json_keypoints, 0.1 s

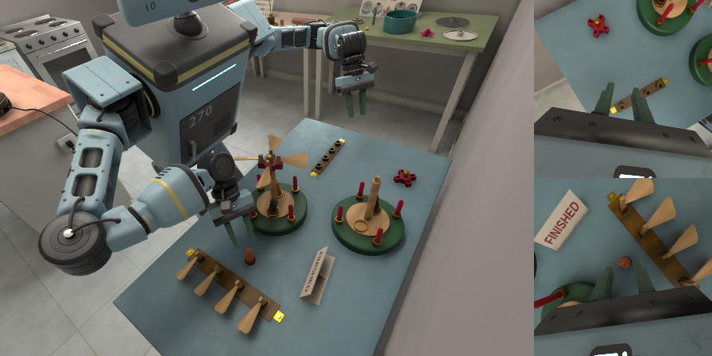R 398 -237 87, 41 -21 -89, -45 -89 0, 36. L 455 313 182, 32 -27 -91, -65 -76 0, 31. Base. Camera 740 -487 700, -48 53 -70, 80 59 -10
{"right": {"points": [349.3, -212.0, 193.5, 410.8, -212.2, 86.7, 385.6, -261.8, 86.8]}, "left": {"points": [416.6, 345.4, 291.1, 438.5, 293.6, 182.0, 471.6, 332.8, 182.1]}, "base": [0.0, 0.0, 0.000]}

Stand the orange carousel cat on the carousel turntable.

{"right": {"points": [350.1, -212.1, 190.3, 411.7, -212.6, 83.7, 386.4, -262.2, 83.8]}, "left": {"points": [416.8, 345.2, 290.8, 438.6, 293.4, 181.8, 471.8, 332.6, 181.9]}}
